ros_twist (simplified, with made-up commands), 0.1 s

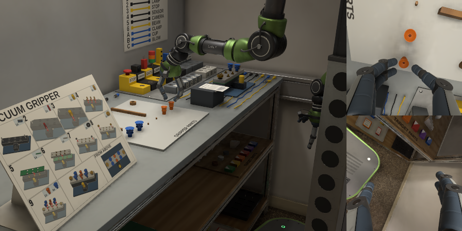R 147 -236 720, 44 -24 -87, 64 -60 49, 126, tips 0 -75 146, 12 74 147, -12 74 147. L 509 275 924, -2 -1 -100, 91 41 -2, 30, tips 0 24 145, 12 -23 146, -12 -23 146. Base. Camera -614 1408 1440, 66 -67 -35, -71 -70 1

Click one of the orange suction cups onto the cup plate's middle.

right_twist: {linear: {x: 0.000, y: 0.000, z: 0.000}, angular: {x: 0.00, y: 0.00, z: 0.00}}
right_gripper: {position: 0.126}
right_thumb: {thumb_x: 0.000, thumb_y: 0.000, thumb_z: 0.000}
right_index: {index_x: 0.000, index_y: 0.000, index_z: 0.000}
right_middle: {middle_x: 0.000, middle_y: 0.000, middle_z: 0.000}
left_twist: {linear: {x: -0.009, y: 0.003, z: -0.065}, angular: {x: 0.00, y: 0.00, z: 0.00}}
left_gripper: {position: 0.030}
left_thumb: {thumb_x: 0.000, thumb_y: 0.000, thumb_z: 0.000}
left_index: {index_x: 0.000, index_y: 0.000, index_z: 0.000}
left_middle: {middle_x: 0.000, middle_y: 0.000, middle_z: 0.000}
cmd_vel: {linear: {x: 0.000, y: 0.000}, angular: {z: 0.00}}
